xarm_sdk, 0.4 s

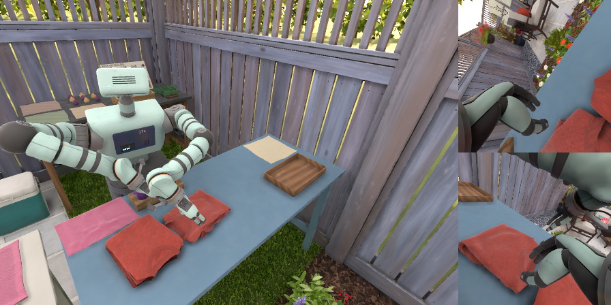R 467 -11 122, -13 40 -91, 94 34 2, 27, tips 13 20 104, 18 59 105, 3 59 105. L 637 48 122, -13 35 -93, -94 -35 0, 27, tips 13 -20 104, 18 -59 105, 3 -59 105. Base. Camera 1154 -205 775, -68 51 -53, 58 81 4
right.set_servo_cartesian([466.7, -11.3, 121.8, 178.9, -25.1, 110.5])
right.set_gripper_position(280)
right.move_thumb(13.0, 19.8, 104.2)
right.move_index(17.6, 59.0, 105.1)
right.move_middle(3.2, 58.8, 105.0)
left.set_servo_cartesian([636.8, 47.7, 122.1, -179.9, 22.2, -69.6])
left.set_gripper_position(281)
left.move_thumb(12.5, -19.7, 104.1)
left.move_index(17.8, -58.9, 105.4)
left.move_middle(3.2, -59.1, 105.1)
base.move(0.0, 0.0, 0.0)

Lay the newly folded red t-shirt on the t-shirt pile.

right.set_servo_cartesian([464.5, -2.6, 115.7, 178.0, -21.4, 111.4])
right.set_gripper_position(415)
right.move_thumb(13.0, 12.8, 104.2)
right.move_index(17.6, 65.0, 105.1)
right.move_middle(3.2, 65.6, 105.0)
left.set_servo_cartesian([632.7, 56.6, 115.3, -181.4, 19.1, -72.6])
left.set_gripper_position(422)
left.move_thumb(12.5, -12.7, 104.1)
left.move_index(17.8, -65.1, 105.4)
left.move_middle(3.2, -65.3, 105.1)
base.move(0.1, -0.2, 0.0)
